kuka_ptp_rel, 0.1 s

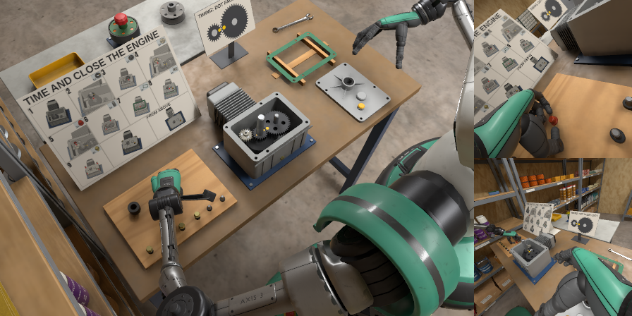R joints 0 38 23 103 93 -95 -4, 370 -306 1128, -30 64 -71, 91 42 0, 96, tips 15 -12 123, 21 106 124, 4 106 125, -13 107 122, -28 104 102. L joints 38 61 -70 86 71 -20 -6, 487 293 890, 8 -4 -100, -88 47 -9, 15, tips 17 -26 107, 17 -68 108, 6 -44 74, -10 -41 66, -21 -39 60. Torso joints 437. Base. Camera 5 471 1926, 39 -32 -87, -63 -78 0

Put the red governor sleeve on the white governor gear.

R: PTP_REL {A1 0.06, A2 0.01, A3 -0.07, A4 -0.05, A5 -0.03, A6 0.02, A7 0.01}
L: PTP_REL {A1 -0.12, A2 -0.18, A3 0.05, A4 -0.20, A5 -0.55, A6 0.08, A7 0.60}
L: GRIP(15.2)
